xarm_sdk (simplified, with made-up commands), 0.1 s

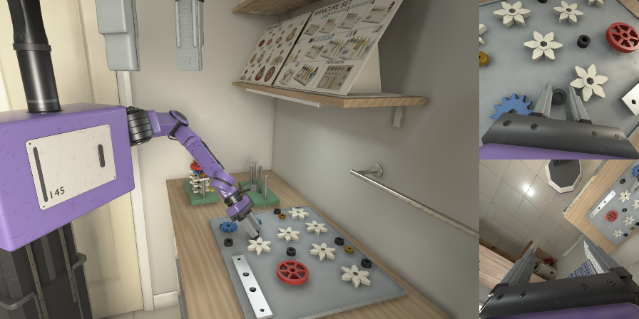R 509 -166 581, 0 0 -100, 0 100 0, 94. L 415 414 28, 64 -3 -77, -5 -100 0, 29. Base. Camera 702 -416 572, -37 88 -30, 92 39 1
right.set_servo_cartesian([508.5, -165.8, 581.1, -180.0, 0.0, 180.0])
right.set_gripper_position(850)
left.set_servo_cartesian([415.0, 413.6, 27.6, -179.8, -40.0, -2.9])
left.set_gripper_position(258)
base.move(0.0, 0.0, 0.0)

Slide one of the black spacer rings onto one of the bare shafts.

right.set_servo_cartesian([508.5, -165.7, 581.1, -180.0, 0.0, 180.0])
left.set_servo_cartesian([416.5, 421.5, 63.5, -179.8, -40.0, -2.4])
left.set_gripper_position(4)
